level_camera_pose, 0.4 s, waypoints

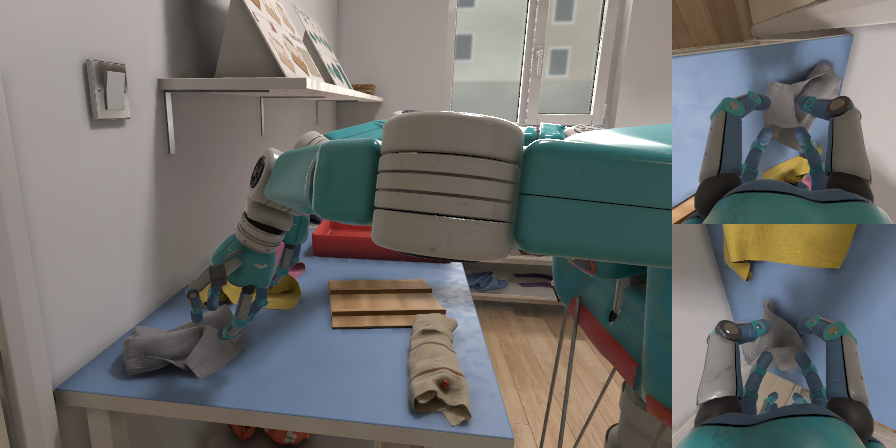R -125 267 743, -47 88 8, 48 33 -81, 43, tips 0 -28 123, 28 0 123, 0 28 123, -29 0 123. L -160 279 589, -45 89 10, -78 -33 -53, 44, tips 0 28 123, 28 0 123, 0 -29 123, -28 0 123. Base. Camera 371, 0 24 97, 100 0 0
R469567436453588508548533419043t500500500i500500500m500500500r500500500 L460570397455589510422467447044t500500500i500500500m500500500r500500500 B500500500

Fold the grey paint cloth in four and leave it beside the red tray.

Rt500500501 L451587404465591524407470479044
